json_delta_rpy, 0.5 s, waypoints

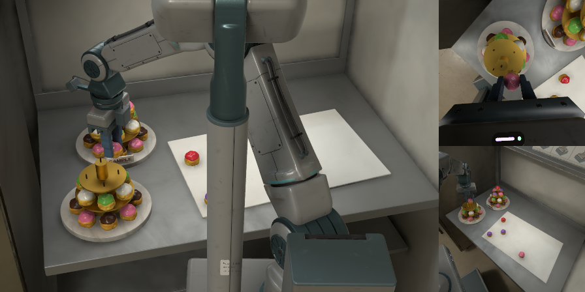R 427 400 186, 0 0 -100, 94 -34 0, 32. Camera -719 163 1068, 79 0 -61, 0 -100 1

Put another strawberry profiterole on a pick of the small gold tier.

{"arm": {"position": {"x": -2.7, "y": -5.2, "z": -45.3}, "rotation": {"roll": 0.1, "pitch": 0.1, "yaw": 0.0}, "grip": 0.26}}
